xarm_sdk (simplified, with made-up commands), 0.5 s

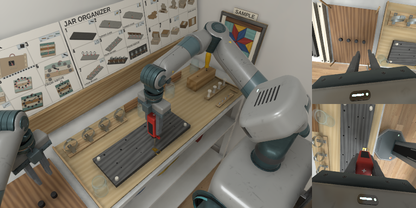R 461 -16 175, 0 0 -100, -100 -1 0, 42. L 563 401 186, 0 0 -100, 26 -97 0, 31. Base. Camera 13 413 887, 52 -51 -68, -70 -71 0
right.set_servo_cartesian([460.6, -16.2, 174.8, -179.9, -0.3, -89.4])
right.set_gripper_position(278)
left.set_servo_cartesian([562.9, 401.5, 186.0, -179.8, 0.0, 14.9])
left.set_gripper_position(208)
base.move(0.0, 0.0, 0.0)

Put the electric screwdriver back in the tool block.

right.set_servo_cartesian([460.9, -17.4, 199.6, -179.9, 0.2, -88.3])
right.set_gripper_position(9)
left.set_servo_cartesian([563.4, 401.5, 186.1, -179.8, 0.0, 14.9])
base.move(0.1, 0.0, 0.0)
